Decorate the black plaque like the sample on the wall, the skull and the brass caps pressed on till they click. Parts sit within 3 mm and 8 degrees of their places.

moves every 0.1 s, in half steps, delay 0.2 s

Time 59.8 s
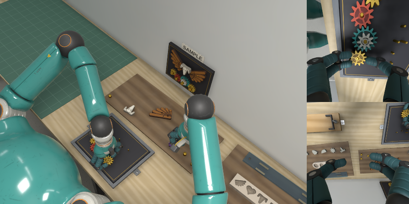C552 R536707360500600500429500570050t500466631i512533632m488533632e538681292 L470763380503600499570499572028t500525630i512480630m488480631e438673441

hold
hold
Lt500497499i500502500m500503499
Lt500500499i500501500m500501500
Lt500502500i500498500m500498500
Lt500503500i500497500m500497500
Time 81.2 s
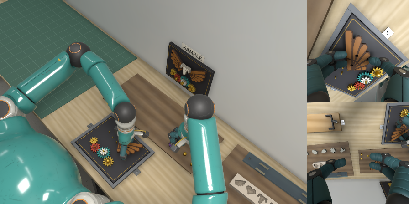C552 R536707360500600500429500570050t500466631i512533632m488533632e538681293 L487760393500600500484500401046t500532630i512469631m488469631e440694451

L500508500
L500508500
L500510500
L500514500
L500512500
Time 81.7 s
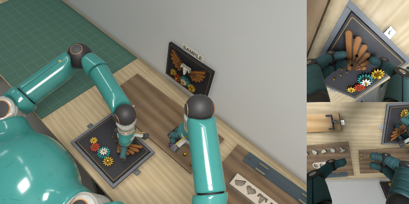C552 R536707360500600500429500570050t500466631i512533632m488533632e538681293 L486762393499600502484501401046t500532630i512469631m488469631e441695451

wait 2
L500500500
hold
R503506503500502500500t500508499i500491499m500491499 Lt500498499i500502499m500502499
R506514508500506500500t500512499i500488499m500488499 Lt500499500i500500501m500501500
R514530517500510500500 Lt500501501i500498501m500498500
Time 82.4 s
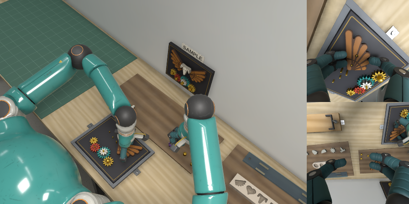C552 R536707360500600500429500570049t500466631i512533632m488533632e538681293 L486764393499600502483501401046t500532630i512469631m488469631e442696451

R523546526500516500500 Lt500502503i500498502m500498501
R531562535500522500500i500495500m500495500 L500492500t500501501
R537578543500526500500 L500480500t500501500i500499501m500498502
R540588549501528498500t500502500 L496464505t500501500i500499501e490472500
R540592549501530498500t500498500e513518531 L491448511
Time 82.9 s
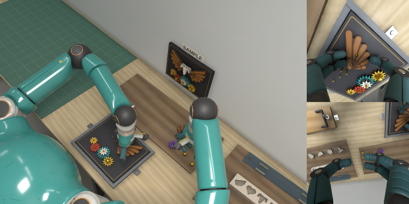C552 R541719367500600500440500580025t500478630i512520631m488520631e540684295 L486762393499600502483501401050t500534632i512467632m488467632e442696451

R539592547501530498500t500504497i500496498m500496498e512516536 L477440531
R537594546501528498500t500502500i500499500m500499500 L457444558
R533588542501526498500t500505498i500497498m500497498 L444454578
R526580534501522498500t500501501i500501501m500501501 L437458583
R519564524501514498500 L435462586500500500500
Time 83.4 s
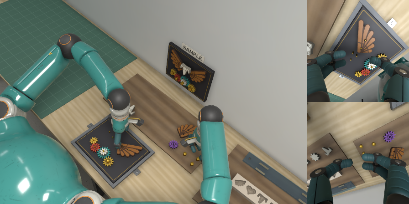C552 R552744380500600500464500593019t500480629i512517630m488517630e544689304 L480748402499600501484501401052t500535632i512466633m488466633e433688456

R511544512500508500500t500499501i500502501m500502501 L435466586e396492544
R505526504 L438468586e393490536
R502510501 L438468586500500500500
L435468586
L433470588
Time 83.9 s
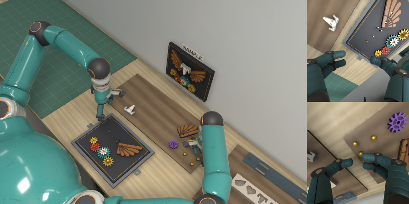C552 R556757384500600500474500596020t500481629i512518631m488518631e546695310 L462739426500600501484501401052t500535632i512466633m488466633e405685469

L436472587
R500500500 L436472587e403504498
L435474589500500500500e407504491
L435476589e413504486
L441482581e433508487
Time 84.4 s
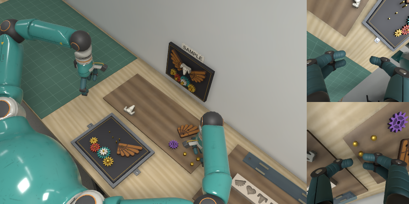C552 R556757384500600500473500596020t500481629i512518631m488518631e546695310 L442730452500600500484500401052t500535632i512466633m488466633e372687472

L452488564
L470494543
L488498518
hold
hold
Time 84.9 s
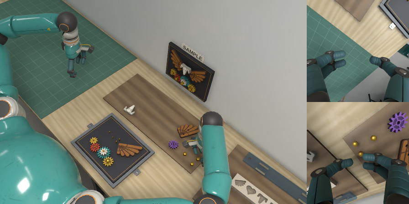C552 R556757384500600500473500596020t500481629i512518631m488518631e546695310 L431727467500600500484500401052t500535632i512466633m488466633e359689469

hold
hold
R496522507
R495544512501502498500
R498542509
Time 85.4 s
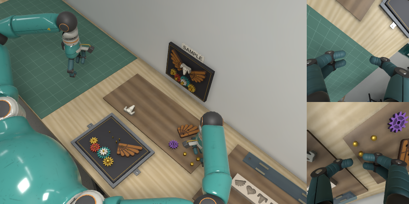C552 R556757384500600500473500596020t500481629i512518631m488518631e546695310 L431727467500600500484500401052t500535632i512466633m488466633e360689469

R500528503500500500500
R500518500
R500512500
hold
hold
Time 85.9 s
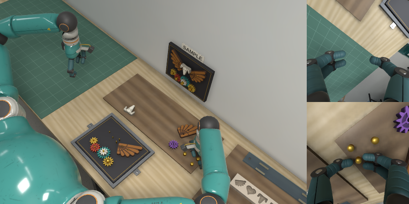C552 R556766386500600500474500597020t500481629i512518631m488518631e547698312 L431727467500600500484500401052t500535632i512466633m488466633e360689469

R500500500
hold
Rt500505500i500496500m500496500
Ri500495500m500495500
Rt500505500i500495500m500495500
Rt500503500i500495500m500495500
Rt500503500i500495500m500495500
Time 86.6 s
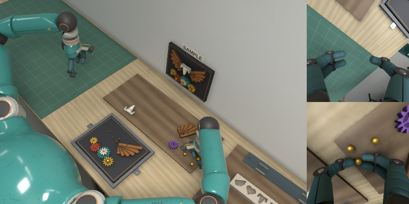C552 R556767386500600500474500597012t500485629i512515631m488515631e547698312 L431727467500600500484500401052t500535632i512466633m488466633e360689469

Rt500503500i500495500m500495500
Rt500499500i500495500m500495500
Rt500500499i500499499m500499499
Rt500503497i500499498m500499498
R500502500t500506497i500498498m500498498
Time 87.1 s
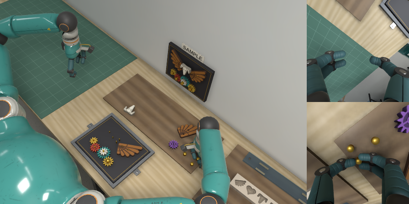C552 R555766386500600500474500597005t500487630i512509631m488509631e547698312 L431727467500600500484500401052t500535632i512466633m488466633e360689469

R500500500i500497498
R499490502i500496498m500496498
R497476500e497486497
R486462501500502500500e494476501
R468454505500506500500t500504498i500496498e494478501
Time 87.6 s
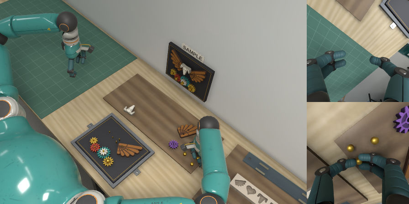C552 R555765386500600500474500597003t500489629i512509630m488509630e547698312 L431727467500600500484500401052t500535632i512466633m488466633e360689469

R431460511500514500500e495480506
R401470517500520500500
R384480519500522500500
R381486519500522500500
R381488519500524500500e492480545
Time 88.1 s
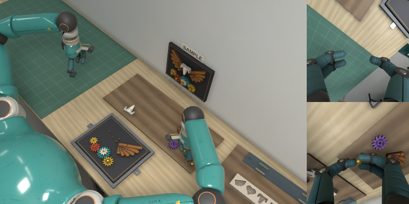C552 R538755389500600500485500599003t500489629i512509630m488509630e545692314 L431727467500600500484500401052t500535632i512466633m488466633e360689469

R378490519502524501500e488476552
R380494518502524501500e485478560
R380494518502524501500e479478570
R381496519502522501500e472478578
R378496519502522501500e464476585
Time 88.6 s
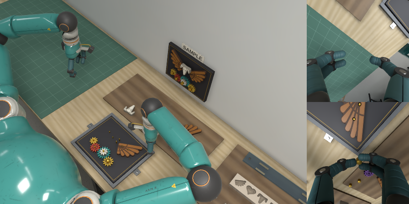C552 R505753393501600500507500600003t500489629i512509630m488509630e542687327 L431727467500600500484500401052t500535632i512466633m488466633e360689469

R380500518500524503500e457478587
R380502518500524503500e447480591
R381504519500524500500e437476590
R384506519502524501500
R398510514502520501500
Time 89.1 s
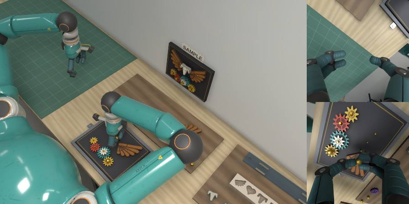C552 R472753398501600500528500596003t500489629i512509630m488509630e532680350 L431727467500600500484500401052t500535632i512466633m488466633e360689469

R421516511502516501500
R452520508
R482522503500504503500
R497516500
hold
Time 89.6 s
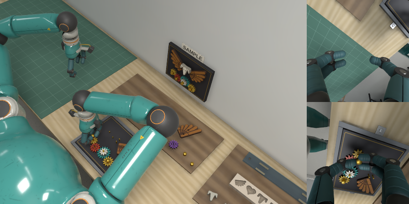C552 R451757401501600500541500591003t500489629i512509630m488509630e516678369 L431727467500600500484500401052t500535632i512466633m488466633e360689469

hold
hold
R501504498
R501508498
R501510498
R498510499498500499500
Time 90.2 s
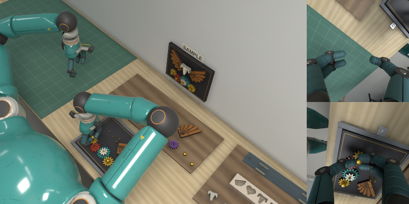C552 R451759401500600500542500591003t500489629i512509630m488509630e516679369 L431727467500600500484500401052t500535632i512466633m488466633e360689469

R500510500
R500508500
R500508500
R500508500
R500506500
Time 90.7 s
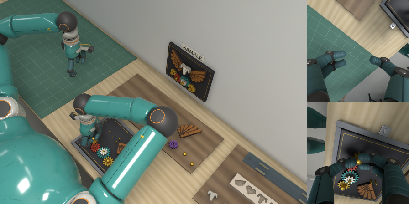C552 R451761401500600499542500591003t500489629i512509630m488509630e516681370 L431727467500600500484500401052t500535632i512466633m488466633e360689469

hold
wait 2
Rt500502499i500498499m500498499
Rt500499500i500499500m500499500
Rt500498500i500502500m500502500
Rt500497500i500503500m500503500
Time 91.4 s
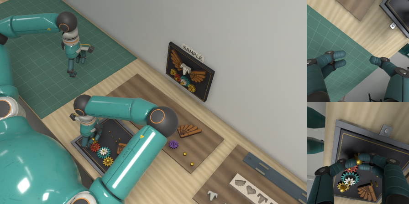C552 R451762401500600499542500591003t500489629i512509630m488509630e516682371 L431727467500600500484500401052t500535632i512466633m488466633e360689469

Rt500497500i500504500m500504500
Rt500494500i500508500m500508500
Rt500496500
Rt500497500
hold
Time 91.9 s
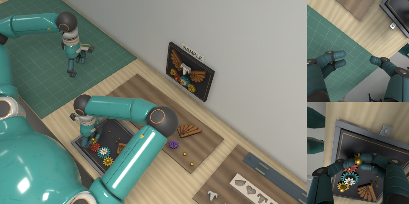C552 R451762401500600499542500591013t500484629i512513630m488514630e516681371 L431727467500600500484500401052t500535632i512466633m488466633e360689469

hold
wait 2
R502494501e498490496
R502486501
R504482508
R507484516
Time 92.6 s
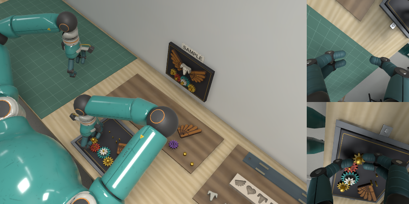C552 R451762401500600499542500591020t500481629i512518630m488518631e515681371 L431727467500600500484500401052t500535632i512466633m488466633e360689469

R509490520
R507496516
R504502511
R502508504
R500510500
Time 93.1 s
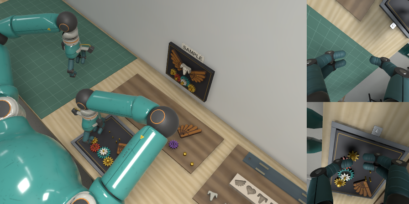C552 R453759404500600499542500591020t500481629i512518630m488518631e516680370 L431727467500600500484500401052t500535632i512466633m488466633e360689469

R500510497
R500510497t500500501
R498512499t500499502
R500514500
R500516500t500498504
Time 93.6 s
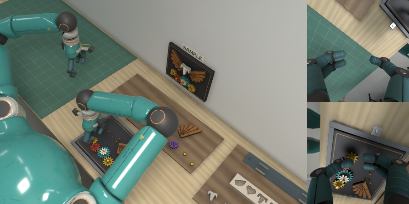C552 R453760405500600500542500591019t500482627i512518630m488518631e516681370 L431727467500600500484500401052t500535632i512466633m488466633e360689469

R502518501t500497505
R502520501501500498500t500496506
R502520501
R502522501t500495507
Rt500494508
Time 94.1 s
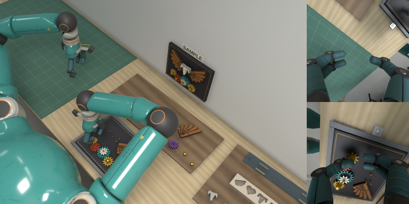C552 R453761404500600500542500591018t500483626i512518630m488518631e516681371 L431727467500600501484500401052t500535632i512466633m488466633e360689469

Rt500493509
Rt500493510
Rt500492510
Rt500491511
R502516504t500490511
R500504503
R500492500t500490510
R498482499t500490508
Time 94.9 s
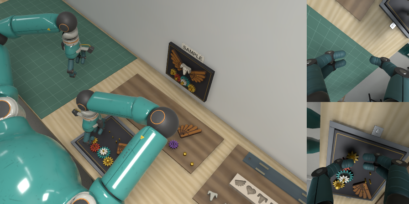C552 R453760405500600500542500591019t500482630i512518630m488518631e516681370 L431727467500600500484500401052t500535632i512466633m488466633e360689469

R515474494500492500500
R544468487500476500500t500500498
R576470480500458500500t500506494e555496439
R601480474500442500500t500507493e570508421
R614490472500436500500
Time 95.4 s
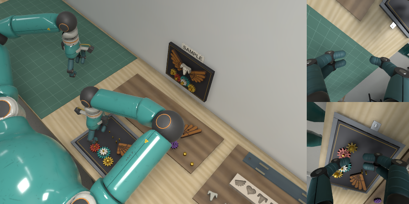C552 R459754403500600500530500595027t500475635i512518630m488518631e520680366 L431727467500600500484500401052t500535632i512466633m488466633e360689469

R617494471498434499500
R617496471498432499500t500501499
R618498470498430499500
R618500470498432499500e535524410
R618502470498432499500e525518412
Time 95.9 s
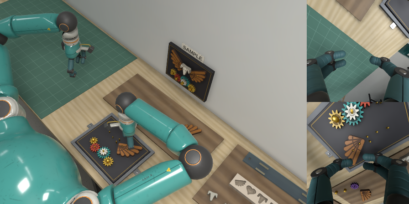C552 R490751395500600500470499595021t500480630i512518630m488518631e538685342 L431727467500600500484500401052t500535632i512466633m488466633e360689469

R617504471498432499500
R617508471498432499500
R617510471498432499500
R615512470498432499500
R608514472498436499500e502514453
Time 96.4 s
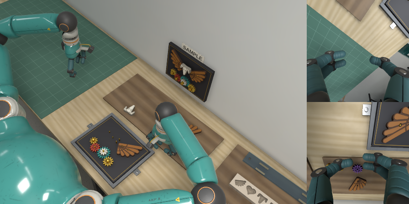C552 R525752387500600500416500554020t500481629i512518630m488518631e546693314 L431727467500600500484500401052t500535632i512466633m488466633e360689469

R596518475500442500500e500508469
R575522481500454500500
R549524488498470499500
R524518493498484499500
R507508498
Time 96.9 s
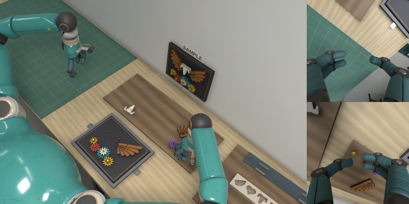C552 R548757381500600500401500512020t500481629i512518630m488518631e546696306 L431727467500600500484500401052t500535632i512466633m488466633e360689469

hold
hold
R500516500
R500532500501502498500
R500536500
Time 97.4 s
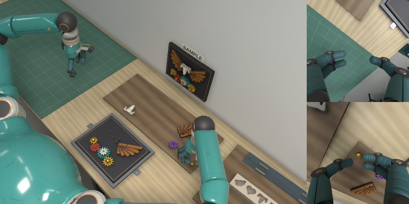C552 R549759381500600500400500508020t500481629i512518630m488518631e546697306 L431727467500600500484500401052t500535632i512466633m488466633e360689469

R500526500500500500500
R500518500
R500512500
R499506502
hold
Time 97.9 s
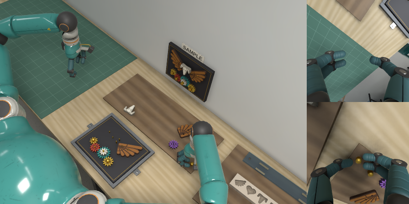C552 R550766381500600500400500509020t500481629i512518630m488518631e547700306 L431727467500600500484500401052t500535632i512466633m488466633e360689469

R500500500
hold
Rt500504500i500496500m500496500
Ri500495500m500495500
R500500497t500504500i500495500m500495500
Rt500503500i500495500m500495500
R500498500t500503500i500495500m500495500
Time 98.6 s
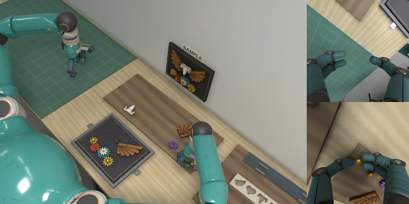C552 R549767381500600500400500509015t500483629i512516631m488516631e547700306 L431727467500600500484500401052t500535632i512466633m488466633e360689469

R500490500t500503500i500495500m500495500
R499478502t500501500i500495500m500498500
R492464501500498500500t500499500i500495500m500500499
R476456504500496500500t500501499i500500499m500498499
R441462509500488500500t500503498i500500499m500497499
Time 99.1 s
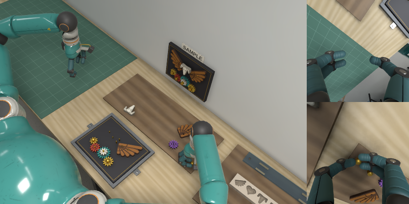C552 R549764381500600500400500509006t500487630i512508631m488511631e546700306 L431727467500600500484500401052t500535632i512466633m488466633e360689469

R408470515500480500500t500505498i500500499m500496499e498480519
R392478515500476500500t500502499m500497499e497482532
R386484516500476500500t500502499e498486540
R386490516499478502500t500502499i500498499m500496498e498488550
R387490518499476502500t500503499
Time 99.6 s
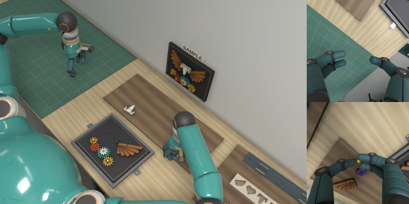C552 R531755383501600501400501495004t500488629i512507630m488510631e546695309 L431727467500600500484500401052t500535632i512466633m488466633e360689469

R385492517500476503500
R386494516502476501500m500495498
R386496516500476500500e483488584
R385498517499476502500m500495497e472484594
R384500519500476503500e461482598
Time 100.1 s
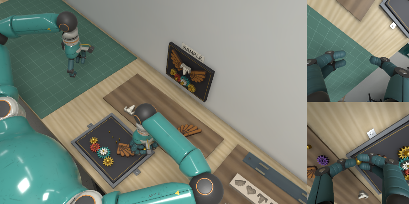C552 R500753387501600500404501473003t500488629i512506630m488510631e544692327 L431727467500600500484500401052t500535632i512466633m488466633e360689469

R385502517500476503500
R386506516500476500500
R389510515500478500500
R409514513500482503500
R434520511500486503500
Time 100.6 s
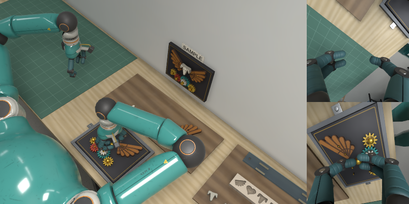C552 R469753391501600500412501452003t500488629i512506630m488510631e533689355 L431727467500600500484500401052t500535632i512466633m488466633e360689469

R465526505502492501500
R489526501e494506511
R501516498
hold
hold
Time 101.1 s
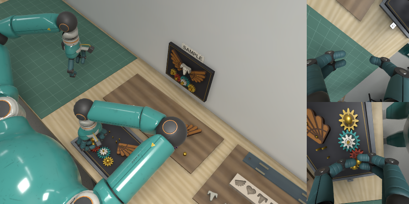C552 R454759393501600500418501443003t500488629i512506630m488510631e523690368 L431727467500600500484500401052t500535632i512466633m488466633e360689469

hold
R502502501502500510500
R503504503505500519500
R504504501503500515500
R503504500
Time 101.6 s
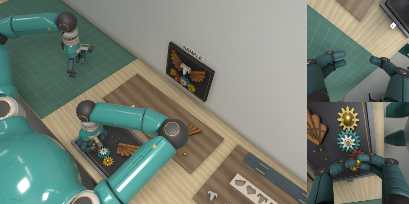C552 R454760394496600502418497443003t500488629i512506630m488510631e525692367 L431727467500600500484500401052t500535632i512466633m488466633e360689469

R500506500
R500508500
R500510500
R500512500
R500510497500500500500t500504499i500499500m500494497
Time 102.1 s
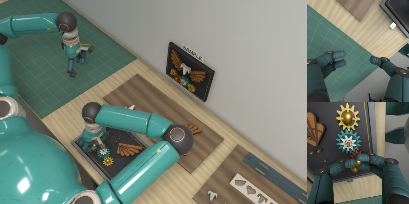C552 R454761394491600503418494443003t500488629i512506629m488509631e528695364 L431727467500600500484500401052t500535632i512466633m488466633e360689469

R500506497i500498500
Rt500503499i500499500m500495498
hold
Rt500502499m500496498
Rt500501500m500499500
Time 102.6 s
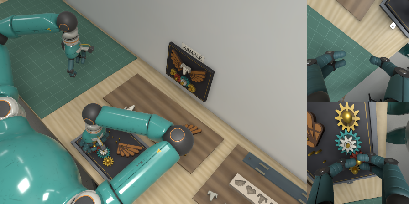C552 R454762394491600503418494443002t500488630i512506630m488509631e528696364 L431727467500600500484500401052t500535632i512466633m488466633e360689469

Rt500499500i500501500m500501500
Rt500498500i500502500m500502500
Rt500497500i500504500m500503500
Rt500496500i500505500m500504500
Rt500494499i500512500m500508499
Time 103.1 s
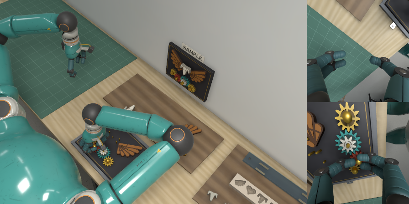C552 R454762394491600503418494443006t500486630i512507630m488511631e528696364 L431727467500600500484500401052t500535632i512466633m488466633e360689469

Rt500496500i500509501m500506500
Rt500498500m500503500
Rm500501500
hold
hold
R500498500
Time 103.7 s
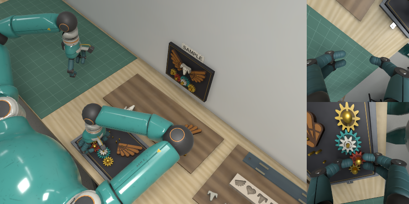C552 R454762394491600503418494443020t500480630i512518631m488518631e528696364 L431727467500600500484500401052t500535632i512466633m488466633e360689469

R497490500498500490500
R494482498495500481500
R487482494496500486500
R483488489
R486494489
R489500491
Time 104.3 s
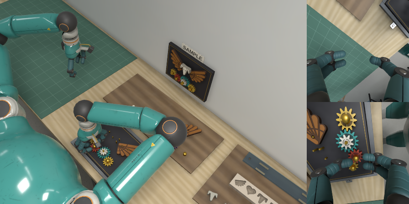C552 R452759393500600500418500443020t500480630i512518631m488518631e523691368 L431727467500600500484500401052t500535632i512466633m488466633e360689469

R494506498
R500508500
R502510501
R502510501
R501512498498500499500
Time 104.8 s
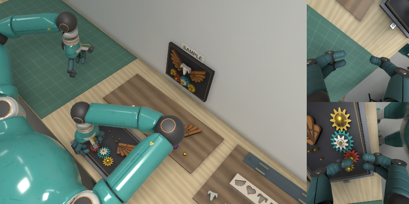C552 R451760391500600500418500443020t500481629i512518631m488518631e522691370 L431727467500600500484500401052t500535632i512466633m488466633e360689469

R501514498
R500516500t500498503
R498516499
R500518497t500497505
R498518499t500497506
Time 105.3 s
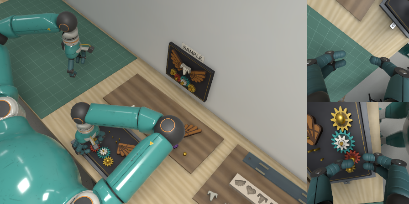C552 R451761392501600501418501443018t500483626i512518631m488518631e522692370 L431727467500600500484500401052t500535632i512466633m488466633e360689469

R497520497t500496507
R497522497t500495508
hold
Rt500494509
Rt500493510
hold
R497520497t500486511i500505500m500505500
R497510497t500474511i500514500m500513500
R497498497t500469510i500514501m500514501
